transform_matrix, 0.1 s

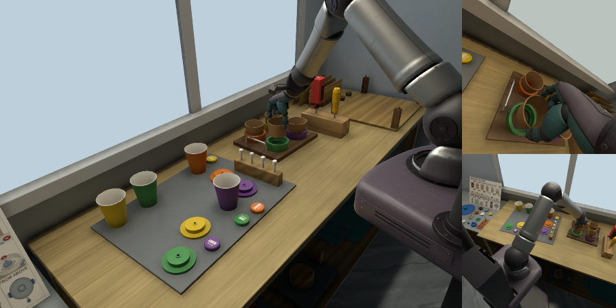R 689 -74 122, 0 0 -100, 100 -3 0, 48, tips 15 5 125, 15 89 126, 6 46 63, -10 42 56, -22 42 51. Base. Camera -215 655 645, 76 -43 -49, -52 -85 -5
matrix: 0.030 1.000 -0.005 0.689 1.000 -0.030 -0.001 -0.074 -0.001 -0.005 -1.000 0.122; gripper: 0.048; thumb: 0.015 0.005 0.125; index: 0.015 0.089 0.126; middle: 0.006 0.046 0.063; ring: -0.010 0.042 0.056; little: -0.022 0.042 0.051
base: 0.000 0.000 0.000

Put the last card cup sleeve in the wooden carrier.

matrix: 0.032 0.999 -0.002 0.690 0.999 -0.032 -0.004 -0.074 -0.004 -0.002 -1.000 0.110; gripper: 0.032; thumb: 0.017 0.014 0.125; index: 0.015 0.081 0.126; middle: 0.006 0.045 0.063; ring: -0.010 0.043 0.056
